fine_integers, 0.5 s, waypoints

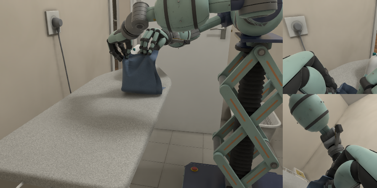R 453 446 1051, 26 73 -63, 20 60 78, 0, tips 14 39 125, 21 50 125, 3 48 126, -13 47 122. L 546 451 1039, 1 -51 -86, -95 26 -17, 0, tips 13 -36 125, 21 -47 124, 4 -50 125, -12 -47 122. Camera 264 1332 1214, 22 -91 -34, -97 -24 0
45294,44596,105074,4376,26722,12733,0,1407,3857,12516,2115,4967,12545,299,4799,12612,-1271,4705,12187,54588,45053,103932,16301,-22373,6243,0,1338,-3641,12486,2133,-4680,12438,445,-4952,12485,-1231,-4724,12184

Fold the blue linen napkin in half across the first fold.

45099,45205,102288,4308,26674,12953,0,1617,5434,11973,2044,4055,12163,398,4302,12358,-1267,4766,12176,54320,45942,101227,17012,-22423,6094,0,1595,-5136,11993,2027,-4058,12143,422,-4768,12375,-1230,-4741,12180
